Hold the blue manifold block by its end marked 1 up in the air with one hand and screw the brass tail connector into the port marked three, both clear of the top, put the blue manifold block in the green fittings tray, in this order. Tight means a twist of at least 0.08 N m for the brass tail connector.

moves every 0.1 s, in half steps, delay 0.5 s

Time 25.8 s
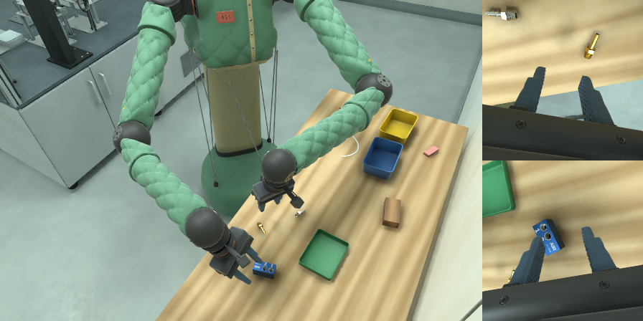C547 R491719356546589494447522418049e397692465 L504722410489598517412498453044e597682496

R517540506
R510540502498498500500
R508536502
R506530501500500500500
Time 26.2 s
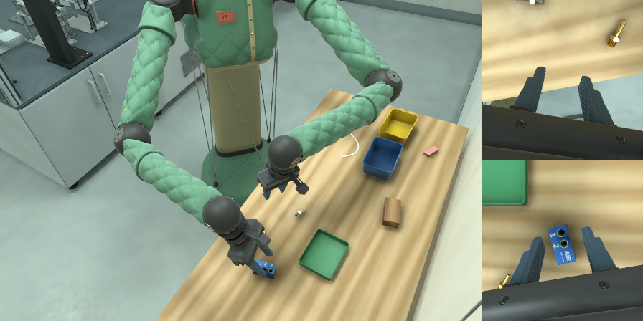C547 R500723363545588487464504407049e396696468 L508720420489598517412498453044e604681499

R505518503
R503506503
hold
hold
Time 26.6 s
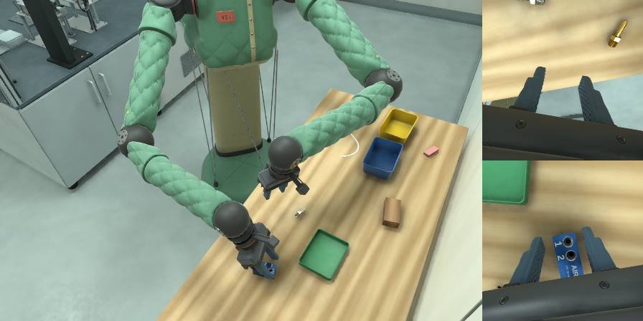C547 R504733364545588485469500405049e398700469 L508720420489598518412498453044e604681499

hold
hold
hold
R502494502e525504497
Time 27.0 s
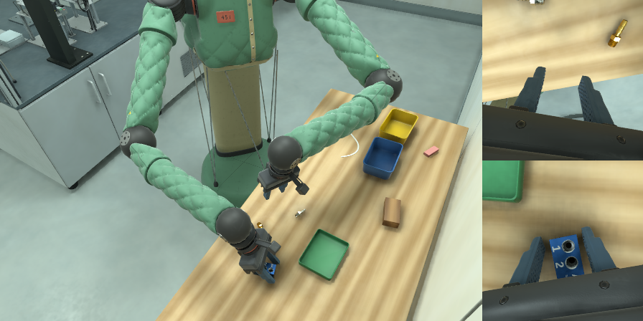C547 R505738364545588486469500405049e399701470 L508720420489598518412498453044e604681499

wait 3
R502496502500500500460
R502496502500500500460
R500496502500500500460
R500496502500500500460
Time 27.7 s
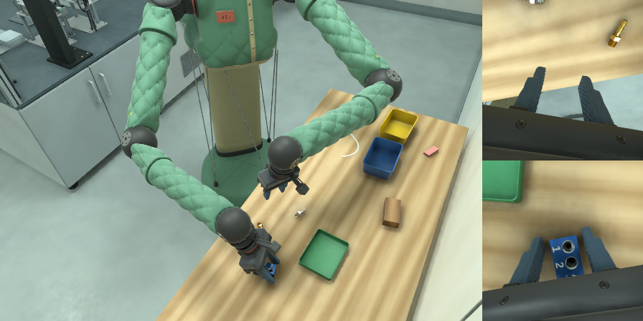C547 R505738364545588485469500405049e400702470 L508720420489598518412498453044e604681499

hold
hold
R502490502
R502478502
R498460500 L498498500
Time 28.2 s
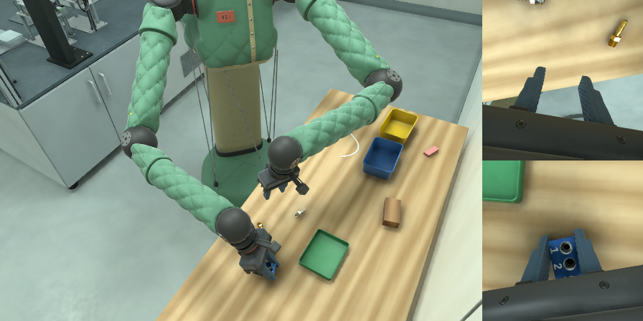C547 R505738364545588486469500405030e400702470 L508720420489598518412498453044e604681499

R495442497502502498500 L494500490500502500500
R486436487509506496500 L485504474
R475446472518510492500 L473510453500502498500
R466458458525512487500 L468516440500502498500
R460468450527514488500 L467516437500502498500
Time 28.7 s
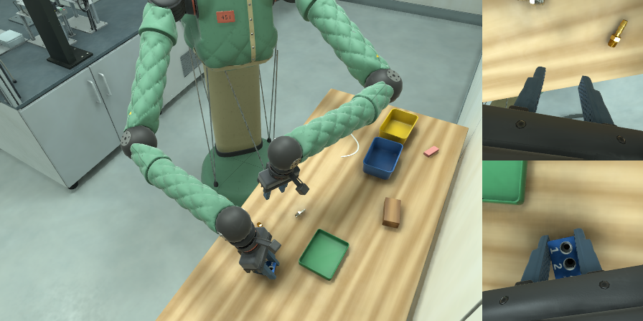C547 R505736364545588486469500405030e400701470 L508720420489598518412498453044e604681499

R458468450529516488500 L471514447
R459470452529516490500 L479506465498502500500
R467474462524512491500 L490500481
R477478474517510496500
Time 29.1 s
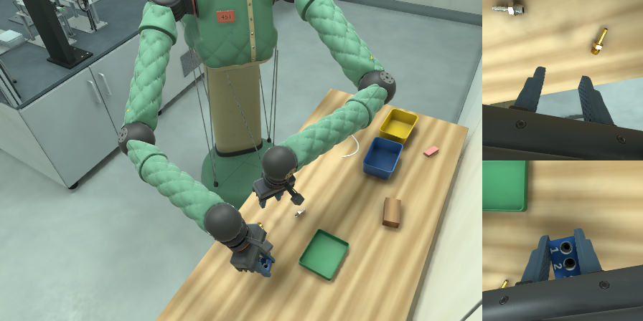C547 R500723359548587492464511407030e400695466 L504722411490598519411499455044e597680495

R486484487511506498500
hold
L500498502
R500496502
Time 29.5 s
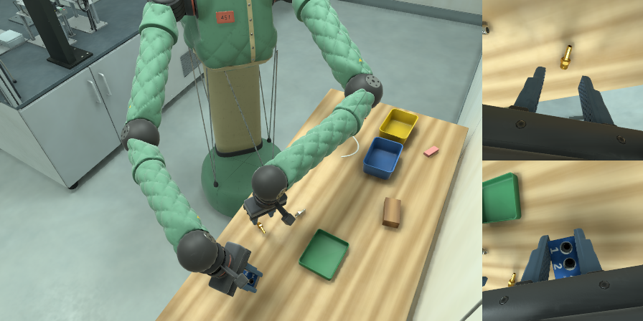C547 R491718347556583505457535417030e407686461 L498725401491598519410500456044e585677489

hold
hold
hold
L503496503
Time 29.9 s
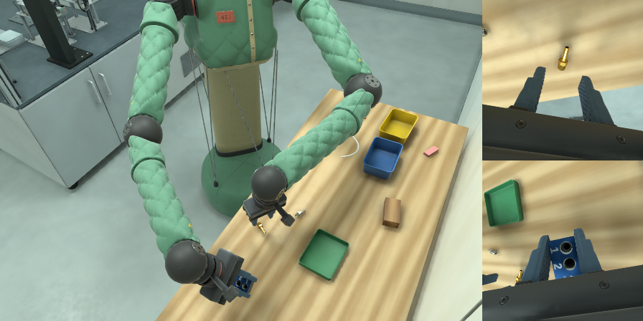C547 R489716344558581509455541421030e410681459 L498725400491598519410500456044e584677488

hold
hold
hold
L502508502500500500482
L502520500
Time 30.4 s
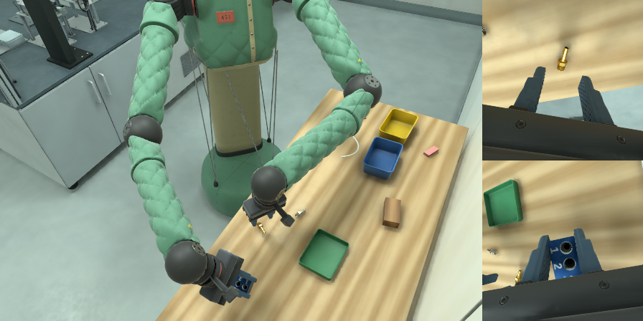C547 R488716344558581509455541421030e410681458 L498725400491598519410500456044e584677488

L502534498
L503542497
L504542499
L504534501
L502520500
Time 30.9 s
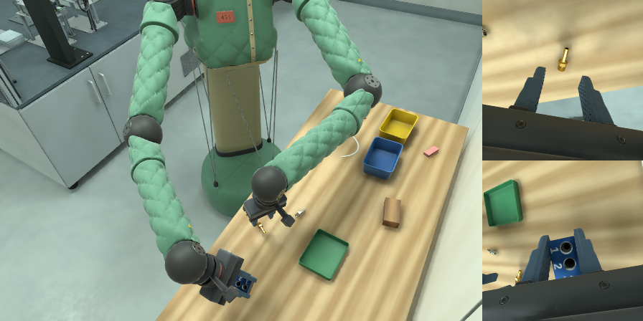C547 R488716344558581509455541421030e410681458 L498726400491598519410500456044e584677488

L502510500
hold
L502498502
hold
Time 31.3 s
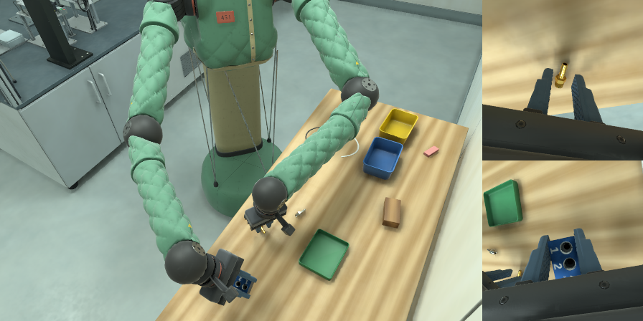C547 R488716344558581509455541421030e410681458 L498735399491598519410500456026e582681489

hold
L502496502500500500474
hold
hold
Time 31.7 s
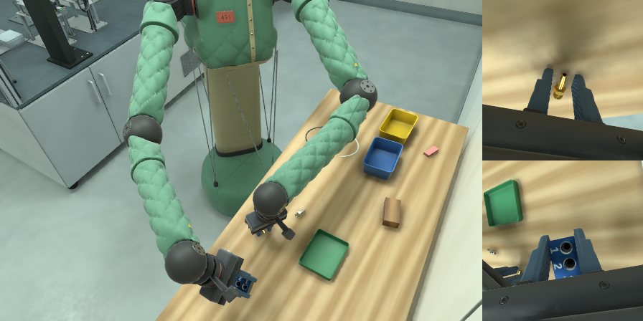C547 R488716344558581509455541421030e410681458 L499739399491598519410500456026e582682489

hold
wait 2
L502490502498500500500
L502476502498498498500e481500494
L502454502497496495500
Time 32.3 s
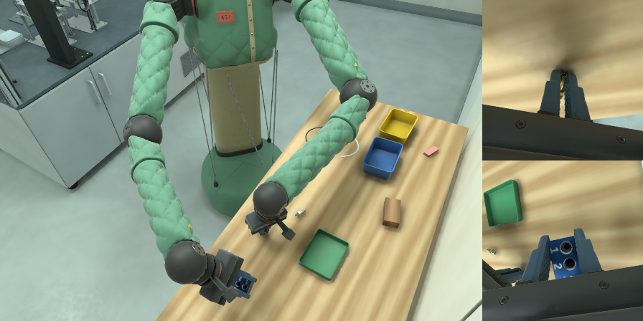C547 R488716344558581509455541421030e410681458 L499739399491598519410500456008e581682489

L502432502495494493500
R503494507502502498500 L504414501494494490500
R506490511507504497500 L504410501494492490500
R508486520513506497500 L504412499492490488500
R514482530521508496500 L505424495489488485500
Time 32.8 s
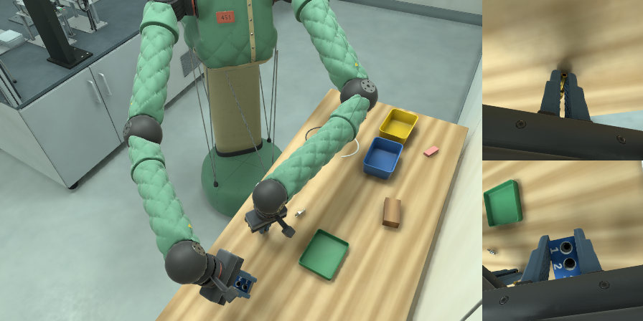C547 R488716344558581509455541421030e410681458 L499736399492598518411501455007e582681489

R516480538528510494500 L506434491486484481500
R519478543530510494500 L507450487484480478500
R517478543532510495500 L507456485480480477500
R520476541532510495500e540500496 L509456486478480477500e481442486
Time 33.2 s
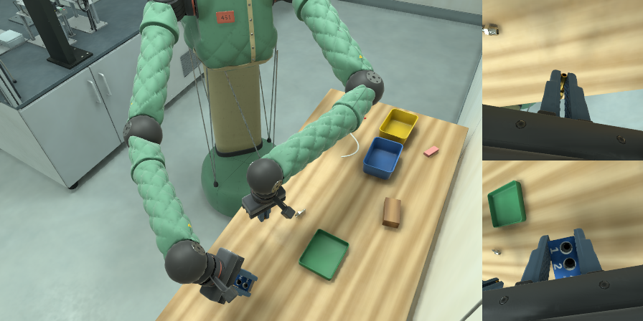C547 R489715345559580511454545423030e410681459 L499718398498599513414505450007e584673487

R520476541531510497500 L510456484478480479500e483444486
R521474544533510497500 L510454484476478480500e476460487
R519474545535510497500 L509456486476478480500e474468488
R519476543533508497500 L509456486473480482500e472464486
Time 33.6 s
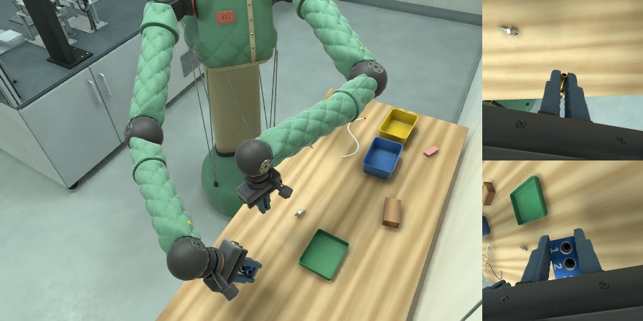C547 R493712353563574522450561438030e410683459 L500706395512599502422511438007e584663484

R520476541533506499500 L508456483473482482500e476446489
R517474543534506501500 L508454483473482482500e470444487
R517476543534506501500 L507452485473482484500e470462489
R518476541534506501500 L509454488470482485500
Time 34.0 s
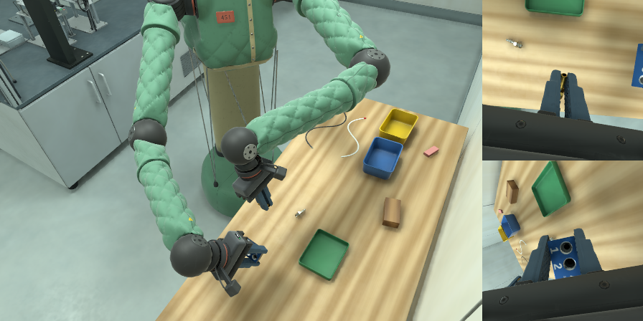C547 R496707362568565534448575460030e412687461 L502697391529595489436511424007e582651482

R518476541533504501500e516490491 L509456488470484485500e473472492
R518476539530502502500e512486492 L505460487472486486500e469456493
R512480529526502504500e518486494 L500472492479490491500e467464493
R509486523518502502500e516486493 L495488497487494495500
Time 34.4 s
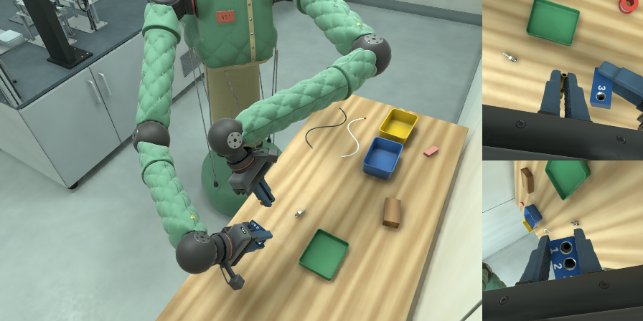C547 R500703371570555546446583484030e414691462 L504687387545586475448502414007e580639480

R503490513510500500500e516484493 L496500501493496496500
R503494507 L495506503
L497504503
hold
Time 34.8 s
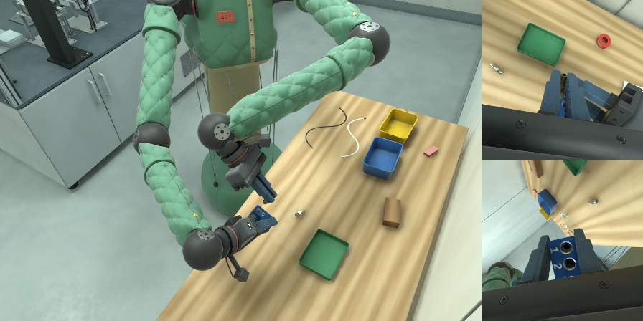C547 R504698379571544556444583506030e413693463 L505679384557574464458488410007e576629479

hold
hold
hold
hold
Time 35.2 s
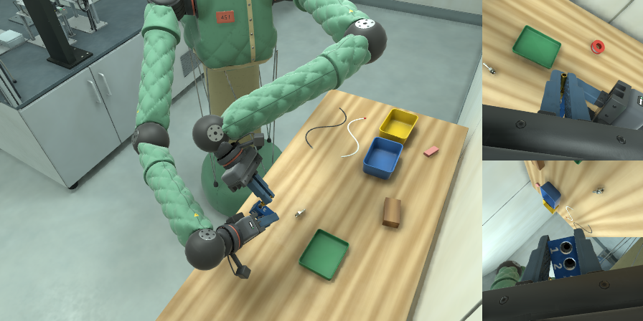C547 R505697381571540559444582512030e413693463 L504680383559571462460485409007e574627478

R501496504
L499496504
L499496504
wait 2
L502500502
L500504502
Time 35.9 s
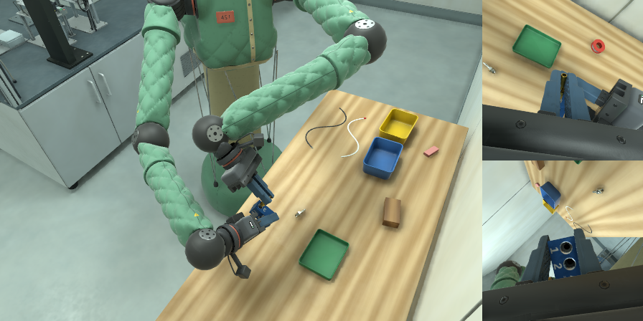C547 R504697381571540559444582511030e413693463 L503680383559571462460485409007e574627478

L497504503
L497504503
L497502503
L499500504
L499500504
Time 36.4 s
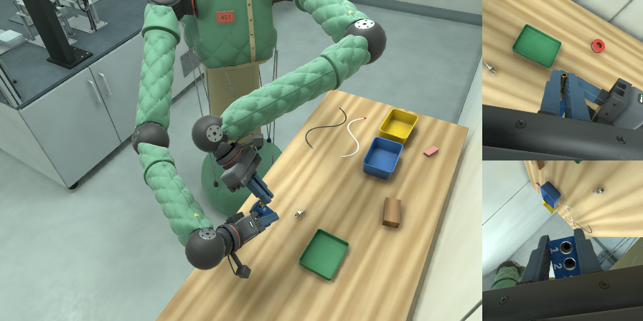C547 R504697381571540559444582511030e413693463 L503680383559571462460485409007e573627478

L499500504500502502500
L499500504491512502500
L500498502485524505500
L501498504480530506500
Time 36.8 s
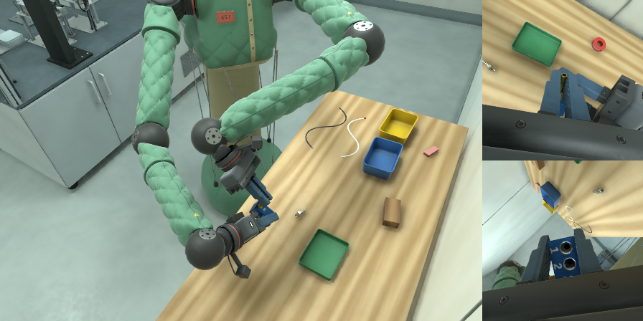C547 R504697381571540559444582511030e413693463 L502682383559571462460485409007e572628478

L501498504480532506500
L500498502481532504500
L500498502481530504500
L500500502481530504500
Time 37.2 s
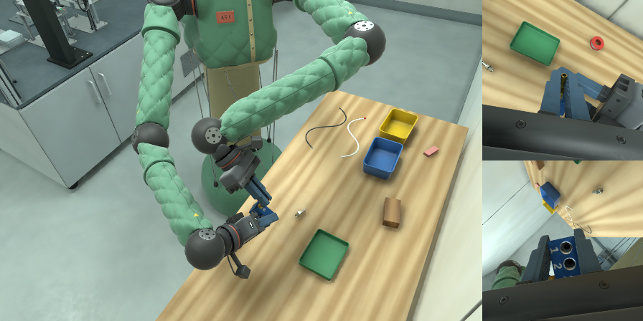C547 R504698381571540558444582511030e413693464 L502682383558570458457482411007e574628478

R502496502 L500500502483528504500
L503494503489518504500
L505490503
hold
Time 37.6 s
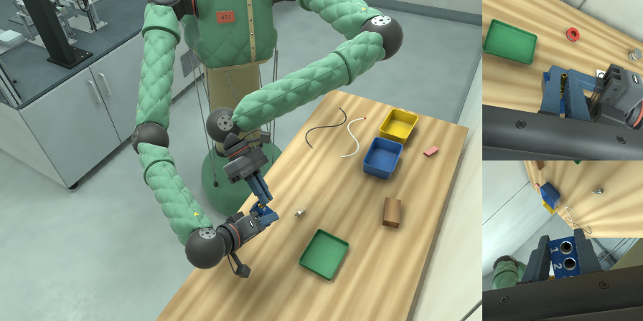C547 R504697381571540558444582511030e412693464 L502682383543564436439468427007e587627482

R498498502
hold
hold
L501496504
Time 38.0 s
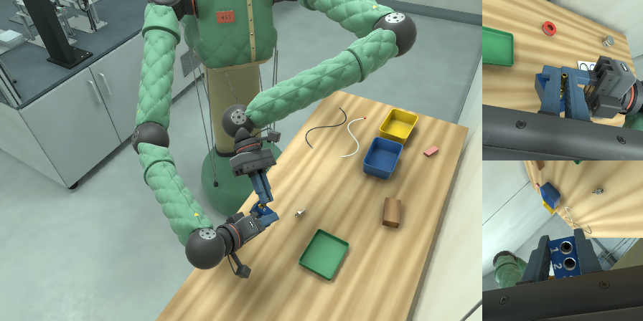C547 R505697381571540558444582511030e413693464 L502682383528556422428458445007e596628486

L499498504498500500513
hold
L502498502
L502498502
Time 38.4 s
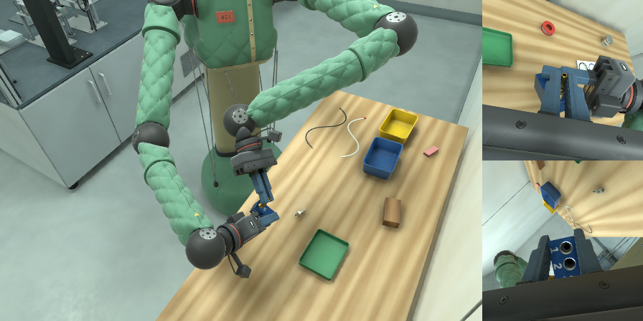C547 R505697381571540558444582512030e413693463 L502681383527556422428458445007e597627486

L502498502502500500500
L502498502507504506500
L502496502514508511500
L502496502521512517500
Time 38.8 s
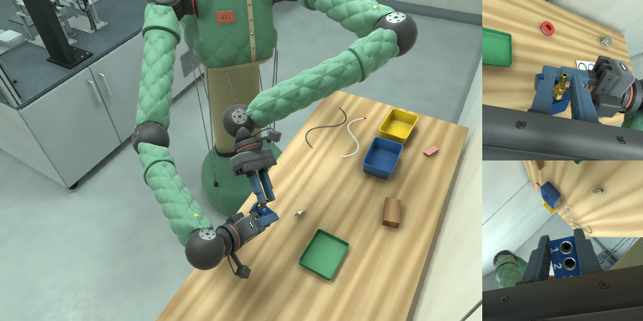C547 R504697381571540559444582511030e413693463 L502682383527555421428458445020e596628486

L502498502526514520500
L502498502528516521500
L499498504528518522500
L501500504526516522500
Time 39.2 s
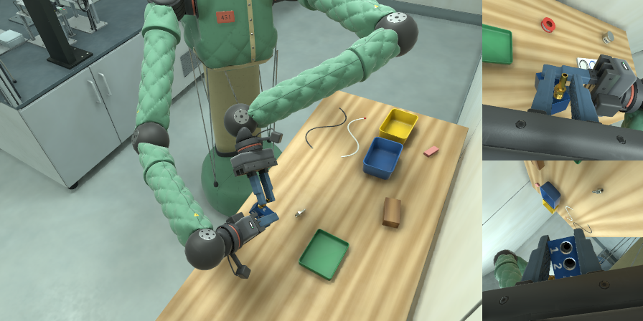C547 R504697381571540559444582511030e413693463 L502682383524559423428458445020e597628486

L502500502526516520500
L499498504528518521500
L499498504528516522500
L501498504528516522500
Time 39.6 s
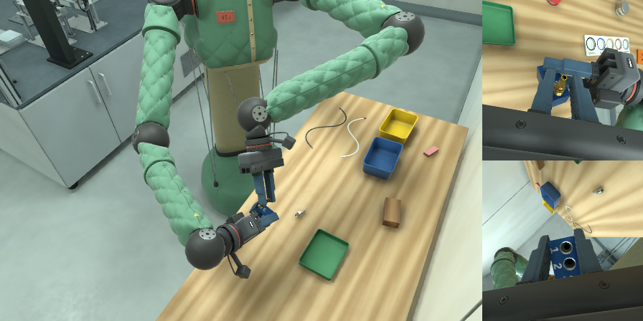C547 R504697381571540558444582511030e413693463 L501682383506576435428458445020e603629489

L501498504528516521500
L499498504528516522500
L499500504528516522500
L499498504528516521500
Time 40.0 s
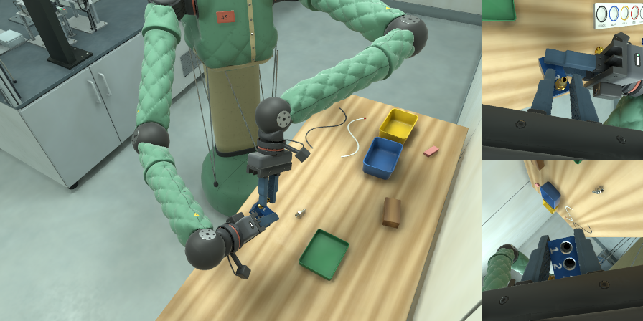C547 R504697381571540558444582511030e413693463 L501682383486587452428458445020e606632491

L499498506528518521500
L497498505526516522500
L499498506526514520500
L499498506523514517500
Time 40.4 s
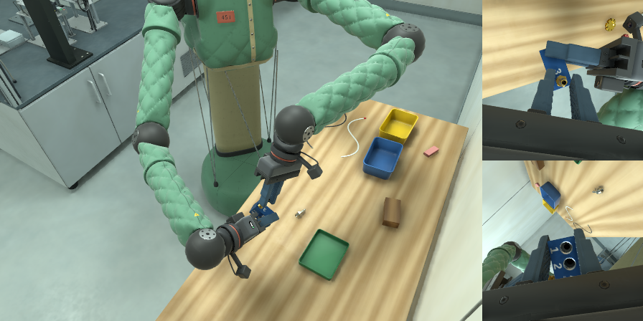C547 R504697381571540559444582511030e413693463 L501683383469591472428458445020e606639491

L499496506517512514500
hold
hold
L502496502500500500500
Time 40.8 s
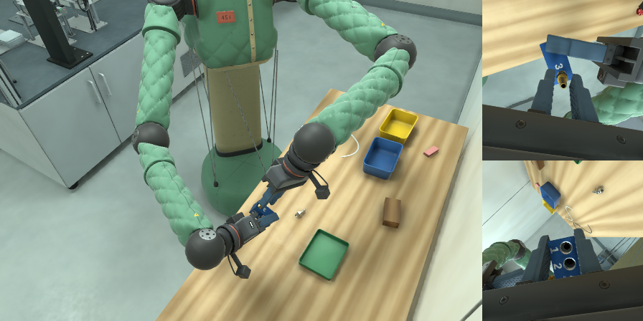C547 R504697381571540559444582511030e413693463 L501683383450587499428458445020e602646489

L502496502
L502496502504494499500
L502496502526464495500
L500498502547432492500
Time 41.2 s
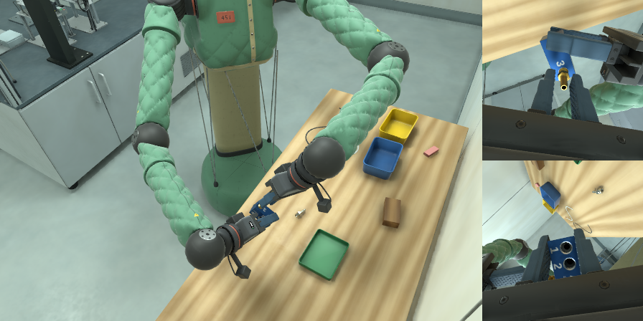C547 R504697381571540559444582511030e413693464 L500683384444582511428458445020e597650487

L500496502555418490500
L501496504558414488500
L501496504558414488500
L502496502558416488500
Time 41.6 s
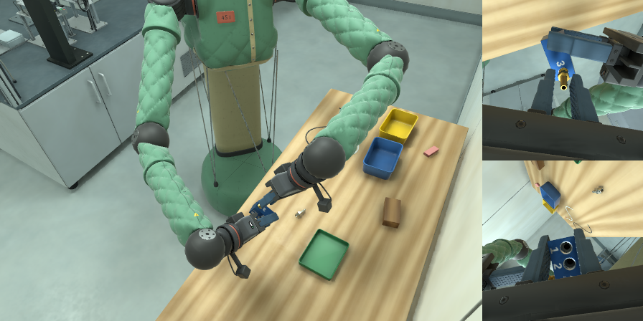C547 R504697381571540558444582511030e412693464 L500683384444582511428459443020e597649487

L502496502558416488500
L501498504556418488500
L501498504558416488500e480484489
L502496502558416488500
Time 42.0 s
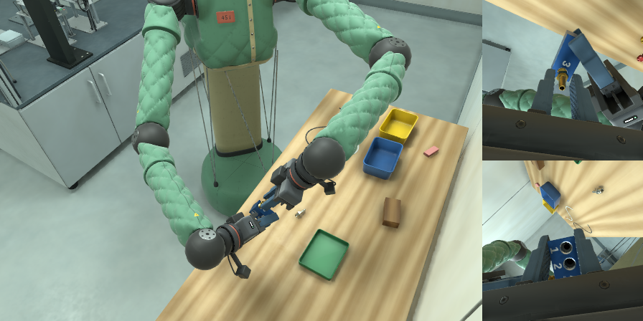C547 R504697381571540559444582511030e412693464 L500683384443582511481500402020e597646487

L502494502556416488500
L502496502555418490500
L502496502557416490500
L502498502558416488500
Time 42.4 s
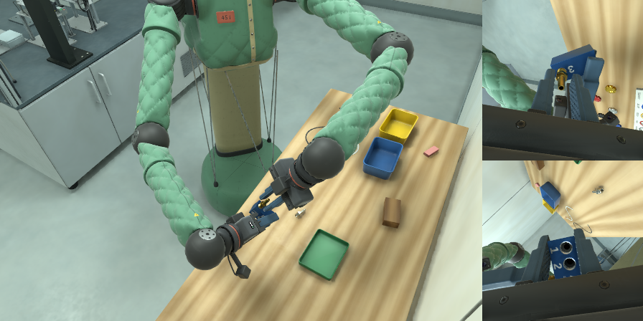C547 R504697381571540559444582511030e412693464 L500684384444582512543541420020e598642487

Re525484489 L502494502558416488500e476480489
L499496504558416488500
L501496504558418488500
L501496504558416488500
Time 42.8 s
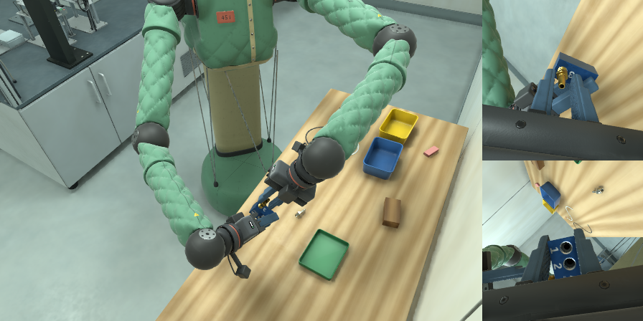C547 R504697381571540559444582511030e412693464 L500684384443582511580558484020e598636487

L502496502558414488500
L500496502558416488500
L500498502558416488500
L501496504558414488500
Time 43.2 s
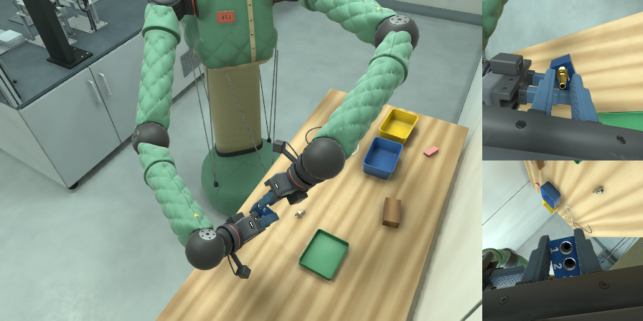C547 R504697381571540559444582511030e413693463 L500684384444582512570540559020e598630487

L501496504560414488500e468478489
L502494502556420488500
L502496502543436491500
L502498502530454494500
